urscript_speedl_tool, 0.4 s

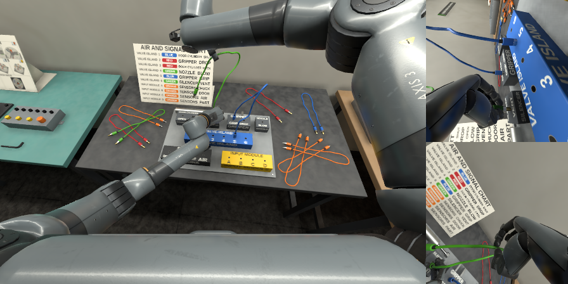R 12 351 600, 35 94 1, 1 -1 100, 0, tips 16 36 107, 24 53 108, 6 45 64, -14 43 56. L 2 625 554, -16 67 73, -93 15 -34, 6, tips 15 -35 123, 24 -56 124, 6 -59 124, -13 -53 121. Base. Head 0 57. Camera 715, 0 84 54, 100 0 0

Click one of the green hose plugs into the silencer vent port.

speedl(in_tool([0.000, 0.000, 0.000, 0.00, 0.00, 0.00]), a=5) # right
rq_move(255) # right
set_thumb([0.000, 0.000, 0.000]) # right
set_index([0.000, 0.000, 0.000]) # right
set_middle([0.000, 0.000, 0.000]) # right
set_ring([0.000, 0.000, 0.000]) # right
speedl(in_tool([-0.013, -0.003, -0.002, 0.17, 0.10, -0.08]), a=5) # left
rq_move(255) # left
set_thumb([0.000, 0.000, 0.000]) # left
set_index([0.000, 0.000, 0.000]) # left
set_middle([0.000, 0.000, 0.000]) # left
set_ring([0.000, 0.000, 0.000]) # left
set_base([0.000, 0.000, 0.000])
set_head([0.00, 0.00])
